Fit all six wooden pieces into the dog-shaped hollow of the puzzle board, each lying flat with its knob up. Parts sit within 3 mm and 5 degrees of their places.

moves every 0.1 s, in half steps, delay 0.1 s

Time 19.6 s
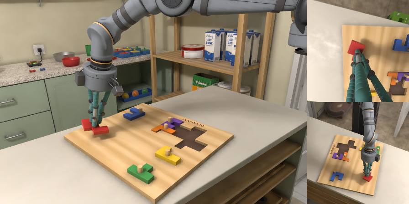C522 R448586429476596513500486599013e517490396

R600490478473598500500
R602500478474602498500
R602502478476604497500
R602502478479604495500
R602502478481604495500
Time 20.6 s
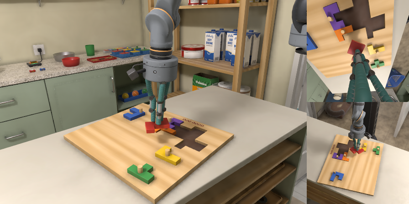C522 R501581418492600504595509470013e535457397

R593514479492600490500
R578526483496584491500
R554538488497558493500
R530542493499532496500
R513540499501512496500
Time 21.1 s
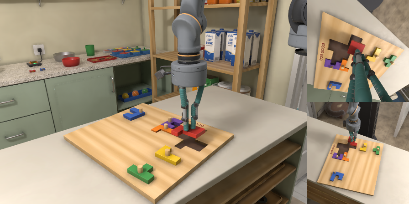C522 R526587413501600499534499406013e539457401

R502528500500502498500
R500514500500500500500
R500504500
hold
hold
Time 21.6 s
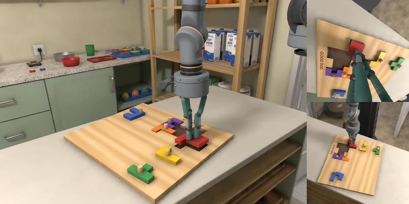C522 R528593412502600499529499404013e536462404

hold
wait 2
R498502500502492500500
R498502500504484501500
R498502500504488501500
R500502500
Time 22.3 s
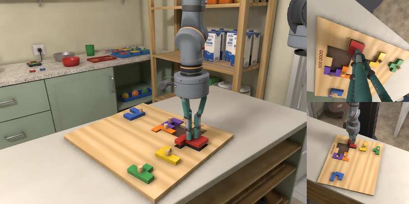C522 R528594412502600500533500405013e535462403

R500510500500500498500
R500518502
R498520500
R498516500
R500510500
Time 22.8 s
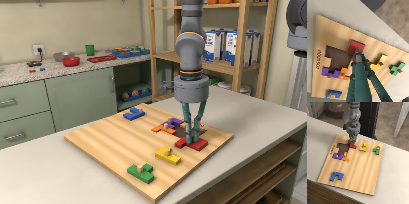C522 R528596412502600501536500407013e534465403

hold
hold
R500498500500500500539
hold
R500496500
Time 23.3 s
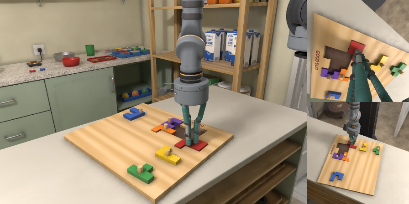C522 R527598412502600501536501407013e533466403

R500490500
R500480500
R498468500
R490458489
R477456476
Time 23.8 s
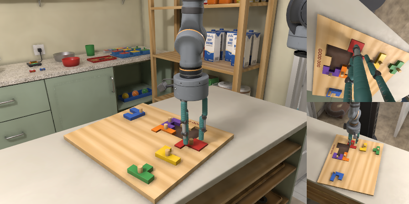C522 R527594412502600502536501407051e535462402

R455472455
R436490440498500501500
R425500433
R423502433
R424504431500500502500
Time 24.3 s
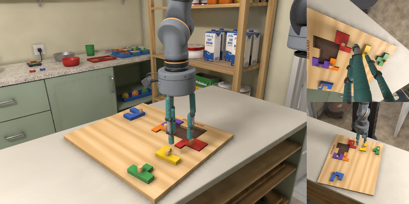C522 R514587400502600501536500407052e529457388

R422504430
R424508431
R431512437500500502500
R447510453
R466506471
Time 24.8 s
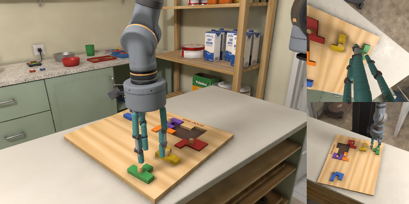C522 R493589381501600501536500407052e518463372

R484506488
hold
R500502500
R500500500500500502500
hold
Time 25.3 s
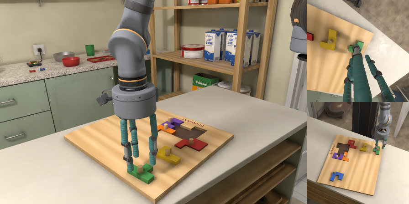C522 R488590377501600501536501407052e515465368

hold
R500518500500500500460
R500532500500500500460
R498528500500500500460
R498516500500500500460
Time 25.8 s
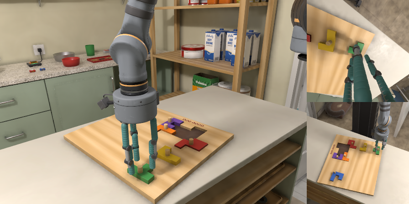C522 R488594377500600501536501407045e514467369

R500506500500500500463
hold
R500500500
hold
hold
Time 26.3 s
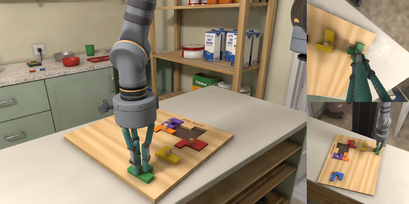C522 R488596377500600501536500407013e513469369

R501490502500496500500
R504476507500488500500
R514460526500466500500
R524450547500442500500
R533456563498420500500
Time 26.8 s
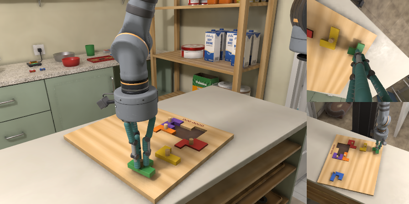C522 R490591379500600501547501412013e516465371

R537470572498406500500
R538486575500400500500
R538496577500400500500
R538502575500400498500
R538502575500400498500
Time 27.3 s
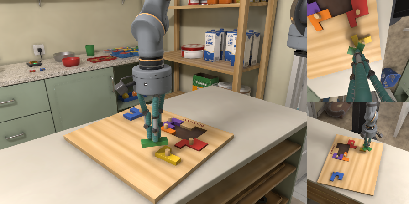C522 R499584399499600501598501479013e527459386

R538500577500400500500
R538500577500400500500
R540500575500398500500
R538500575500398500500
R538500575500400500500
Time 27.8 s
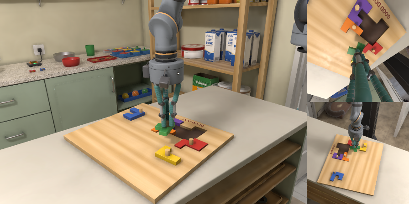C522 R510584420500600501574500567013e536460402

R538500577502400500500
R536508574502402500500
R534516567500408500500
R527526551500432500500
R517534533502456500500
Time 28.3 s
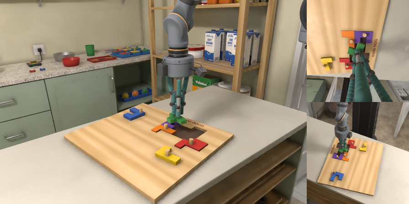C522 R520586440499600500491500600013e547464416

R507534514502478500500
R499528504
R500518500
R500508500502500500500
hold
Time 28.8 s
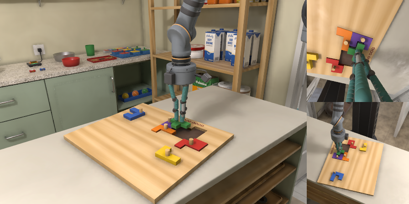C522 R522594444499600501471499596013e547471421

hold
hold
hold
R500500500498498500500
hold
R500500500500500500500
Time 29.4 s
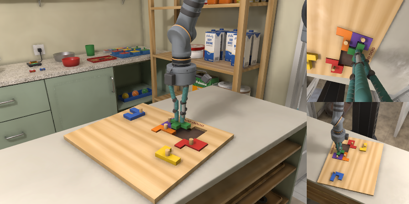C522 R522594444499600501470499595013e547471421

hold
R500500500
hold
R500502500498498500500
R501504502498496501500
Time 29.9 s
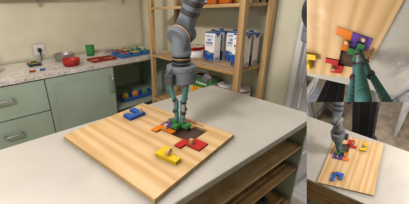C522 R523594444499600501470499595013e547471421

R501508502498496501500
R500514500
R500518500
R500516502
R499510504
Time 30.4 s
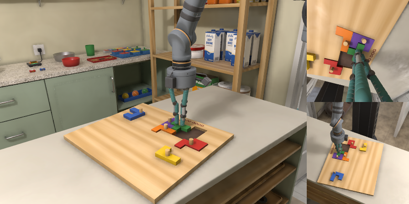C522 R523598444499600499468500595013e547474423

hold
hold
hold
R500500500500500500527
R500498500
R500496500
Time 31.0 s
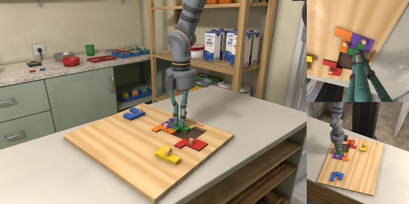C522 R523598445499600499468500595014e546475423

R500492498
R500480498
R498466501
R487456511502504500500
R470454524503508503500
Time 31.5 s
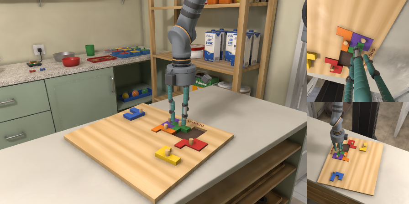C522 R522594445499600499468500595040e547471422

R443470542507516506500
R421490558508522508500
R408504567510526511500
R406506570509528512500
R408508569509526514500
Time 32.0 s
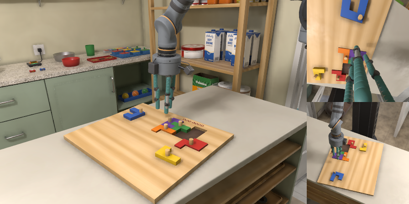C522 R506587457493600506484493599040e543475421

R413510564509524514500
R433510548508518510500
R455508533506512508500
R479506518
R494504507
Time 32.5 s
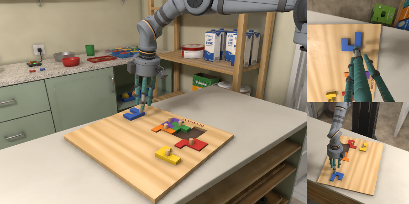C522 R486589471486598514505487599040e536495423

hold
hold
R500502500
hold
R500502500500500500481
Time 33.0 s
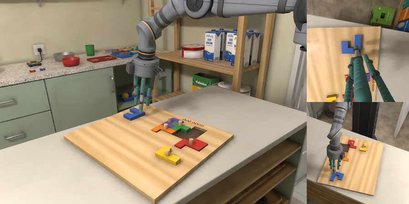C522 R486590472485598515505486599040e536496423

R497514503
R495526505
R495528503
R495520503
R498512501
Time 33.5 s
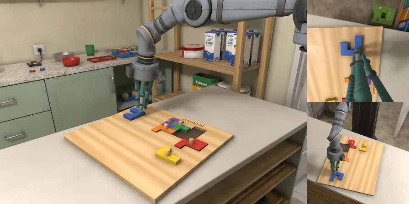C522 R485594473485598515505486599021e535502423

R500506502
hold
hold
hold
R498500500500500500479
hold
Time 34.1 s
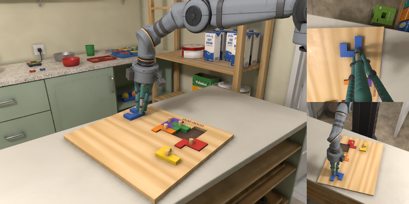C522 R485596473485598515505486599021e535505423

hold
hold
hold
hold
R502496499500502500500
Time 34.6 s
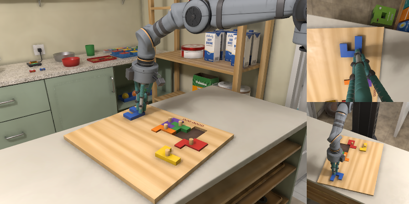C522 R485596473485598515505486599013e535506422

R503486497500504500500
R512470484498514501500
R531458464494530501500e519406498
R545450447490542500500
R564458429485556501500
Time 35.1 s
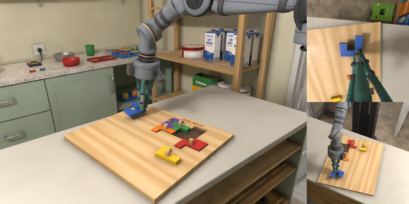C522 R487590469486598515517487598013e537492422

R574472412484570500500
R578486405484576498500
R580496404484578496500
R580502406485578494500
R578504405487578493500
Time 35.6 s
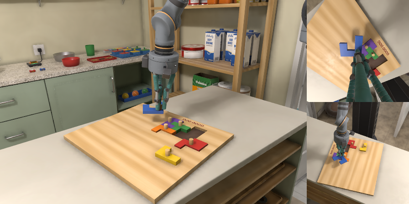C522 R507583447492599510573499569013e544467415

R577510407489576493500
R571516414491570494500
R554526435493554494500
R534534459495534495500
R517536481497518497500
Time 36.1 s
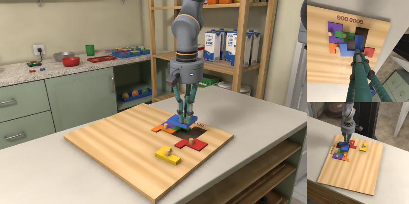C522 R525587424500600504599500511013e544459408

R505532495
R500518500
R500506500
R500502500
hold
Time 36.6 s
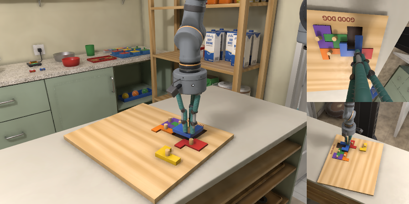C522 R527593422501600502600499503013e541463409

hold
R500500500
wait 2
R500502500
R498504500500500502500
R498510500
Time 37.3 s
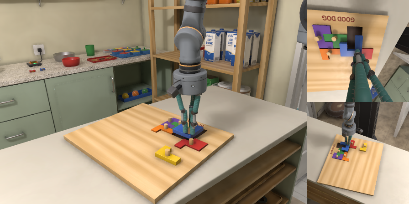C522 R527594422501600502600499503013e541464410

R500518500
R500520500
R500518500
R500510500
hold
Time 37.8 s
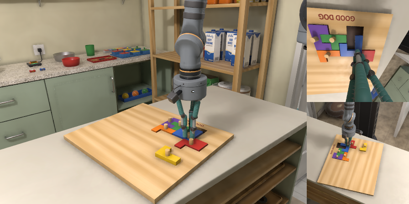C522 R527598421501600502600499503013e539467411

hold
R500498500500500500539
hold
R500496500
R500490500
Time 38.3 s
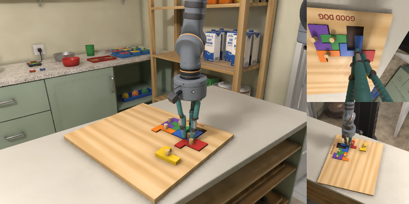C522 R527598421500600502600500503020e539467411

R500478500
R499468498
R491456486500504500500
R477454468498508500500
R458472443498512500500
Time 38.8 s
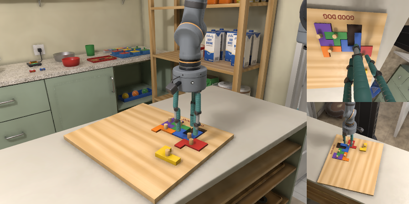C522 R526590419500600502600500501052e542461408

R442496423500514502500
R434508413500516500500
R438512416498518500500
R453512436500514502500
R470508460500508502500
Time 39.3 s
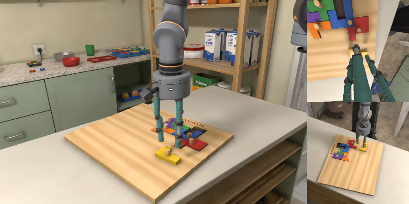C522 R510589398500600501599500486052e531460392

R488506483
hold
R500502500
hold
hold
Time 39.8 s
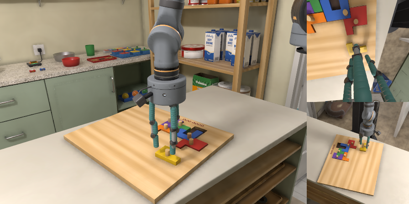C522 R508590395499600501599501484052e528461388

R500516500500500500460
R500532500500500500460
R498528500500500500460
R498516500500500500460
R500508498500500500463
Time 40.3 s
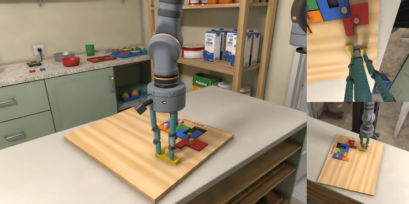C522 R507596395500600501599500484033e525465388

R500502500
hold
hold
hold
R503488503500504500500
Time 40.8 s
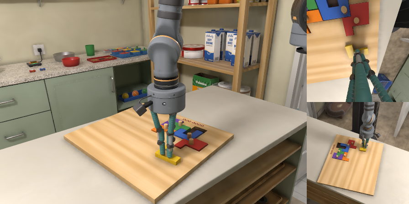C522 R507596395500600501599500484013e524466388

R506476510500512500500
R519460531500536500500
R532450555500564500500
R546456574498586500500
R552472586498598500500
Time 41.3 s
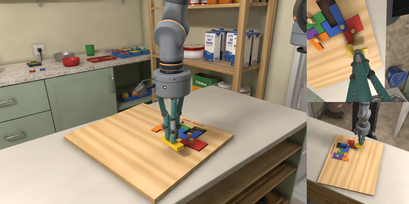C522 R513587404499600501587501450013e531459392

R553488590500604500500
R553498590500604500500
R553506588500602500500
R549516581500594498500
R537528562500572498500
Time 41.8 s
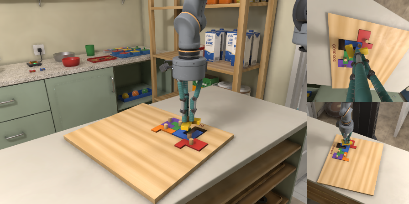C522 R528585428499600499507499400013e545457409

R524534538502546499500
R510534517502522499500
R501530504
R500518500
R500508500
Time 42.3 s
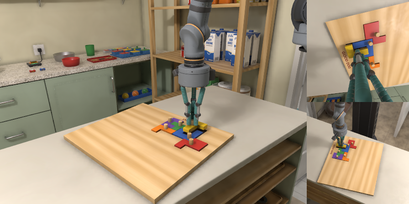C522 R532593435500600500477500403013e547465418

hold
hold
R498500500
hold
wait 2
R500502500502500500500
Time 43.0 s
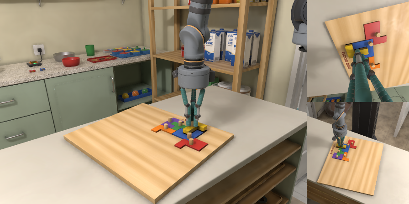C522 R532594435500600500477500403013e546466418

R500504500502502499500
R500510500
R498514500
R500518500
R500516500
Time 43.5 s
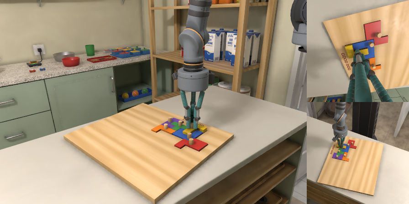C522 R532597435500600501477501403013e545467419

R500510500
hold
hold
R500500500500500500540
R500498500500500500540
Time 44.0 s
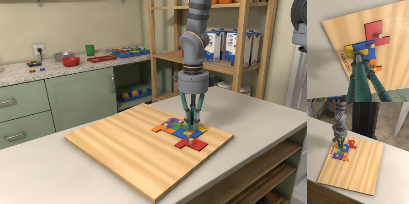C522 R532599435500600501477501403013e544469419

R500496500500500500540
R500492500500500500540
R500476500500500500540
R502460499500500500540
R505438497500500500540
